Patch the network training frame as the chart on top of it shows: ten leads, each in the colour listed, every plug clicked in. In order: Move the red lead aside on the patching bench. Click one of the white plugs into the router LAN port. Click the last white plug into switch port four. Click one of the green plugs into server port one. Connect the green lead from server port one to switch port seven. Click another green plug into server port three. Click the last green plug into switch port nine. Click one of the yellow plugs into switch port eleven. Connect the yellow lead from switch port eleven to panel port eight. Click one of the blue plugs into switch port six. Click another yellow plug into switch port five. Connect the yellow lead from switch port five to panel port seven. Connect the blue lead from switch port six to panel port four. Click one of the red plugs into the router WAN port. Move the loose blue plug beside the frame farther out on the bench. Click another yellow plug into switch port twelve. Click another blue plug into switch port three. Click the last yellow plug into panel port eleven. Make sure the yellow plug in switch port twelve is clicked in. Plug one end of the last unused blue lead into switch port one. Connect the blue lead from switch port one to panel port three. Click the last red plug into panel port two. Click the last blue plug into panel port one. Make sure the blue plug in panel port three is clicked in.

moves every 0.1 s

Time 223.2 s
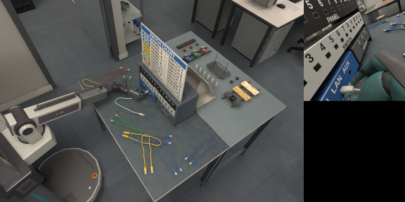C553 R486832520575543551555502417005t515530622i515566623m507535582r492530573l482531565e413807502

R489490491500501501500t500494501i499504501m499501505r500501503
R484485485499504502500t500499500r500501503l500501502
R481488477498515507500i500499500r500501502l500501504
R481495470498526513500
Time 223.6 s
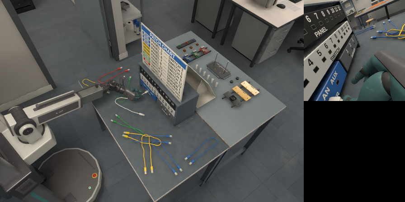C553 R478827512578549538542504409010t515527622i515568623m506536586r492531578l482532569e408800500

R482502468498531516500
R484506468497533517500
R486507468497533518500
R487506469497532517500
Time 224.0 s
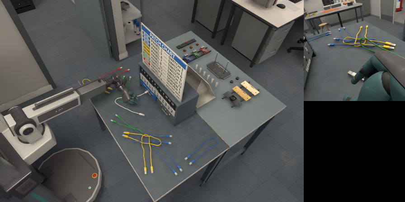C553 R471830496572569500494506400009t515527622i515568623m506536586r492532578l482533570e413793507

R488508472497529515500
R491510477498524513500
R496507487499515508500
R499502496499506503500
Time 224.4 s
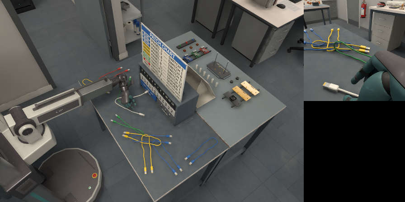C553 R467833487558579479466501406009t515527622i515568623m506536586r492532578l482533570e425792509

hold
hold
R510506494
R519510489
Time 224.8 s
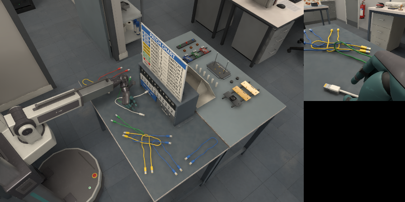C553 R469835485558579478465500406009t515527622i515568623m506536586r492532578l482533570e427793509

R522512487
R520512488500501500500
R516516490
R512519493
